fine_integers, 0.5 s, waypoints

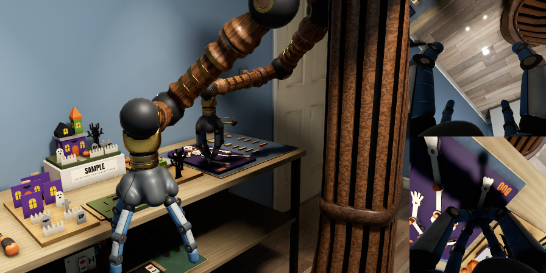R 536 -153 63, 0 0 -100, 46 89 0, 9, tips 0 -15 178, 15 -1 178, -1 14 178, -14 0 178. L 217 619 127, 0 0 -100, 0 -100 0, 195, tips 0 110 179, 110 0 179, 0 -110 179, -110 0 179. Base. Camera -286 1164 559, 52 -81 -26, -85 -53 -4
53579,-15317,6262,-7400,-30502,-26,943,0,-1486,17772,1502,-84,17770,-58,1417,17754,-1435,-28,17769,21702,61866,12660,31406,-8,-42,19540,0,10974,17884,10974,0,17884,4,-10978,17882,-10978,3,17882,0,0,0

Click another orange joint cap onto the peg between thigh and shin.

53665,-15359,5003,-7400,-30501,-42,0,0,-1434,17723,1459,-83,17724,-59,1380,17717,-1392,-28,17727,21691,61803,12701,31404,-3,-37,19540,0,10974,17884,10974,0,17884,4,-10978,17882,-10978,3,17882,-13,-55,1
